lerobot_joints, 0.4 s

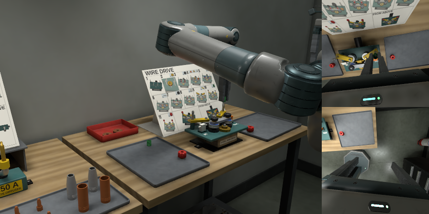R joints 124 63 -88 118 -60 110 -119, 433 -350 321, 0 0 -100, 0 -100 0, 128. L joints 105 22 -96 99 -77 88 -92, 583 54 159, 0 0 -100, 22 -98 0, 17. Torso joints 629. Base. Camera -433 881 499, 85 -44 -29, -46 -89 1
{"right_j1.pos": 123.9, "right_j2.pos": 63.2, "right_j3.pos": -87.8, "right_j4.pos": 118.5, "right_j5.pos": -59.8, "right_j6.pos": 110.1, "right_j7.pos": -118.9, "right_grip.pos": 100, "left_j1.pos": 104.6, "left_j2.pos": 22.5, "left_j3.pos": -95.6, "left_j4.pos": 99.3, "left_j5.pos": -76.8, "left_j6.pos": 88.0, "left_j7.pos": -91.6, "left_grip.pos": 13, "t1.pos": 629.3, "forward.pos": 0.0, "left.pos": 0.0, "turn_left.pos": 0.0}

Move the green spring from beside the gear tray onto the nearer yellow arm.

{"right_j1.pos": 123.9, "right_j2.pos": 63.1, "right_j3.pos": -87.8, "right_j4.pos": 118.5, "right_j5.pos": -59.8, "right_j6.pos": 110.1, "right_j7.pos": -118.9, "right_grip.pos": 100, "left_j1.pos": 104.0, "left_j2.pos": 22.5, "left_j3.pos": -95.9, "left_j4.pos": 99.4, "left_j5.pos": -77.4, "left_j6.pos": 87.6, "left_j7.pos": -91.4, "left_grip.pos": 0, "t1.pos": 629.3, "forward.pos": 0.0, "left.pos": 0.0, "turn_left.pos": 0.0}
